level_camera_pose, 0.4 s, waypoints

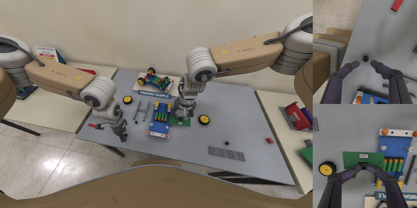R 122 484 262, 0 100 0, -98 0 19, 10, tips 0 -16 144, 0 11 144. L -163 534 193, 0 100 0, -25 0 97, 26, tips 0 22 146, 0 -21 147. Base. Head 0 54. Camera 1375, 0 81 58, 100 0 0
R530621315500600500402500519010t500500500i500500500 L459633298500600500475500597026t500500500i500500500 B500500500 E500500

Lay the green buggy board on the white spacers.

R508620313500600500402500519000t500526486i500463475 L459633298500600500475500597025t500500501 E501500
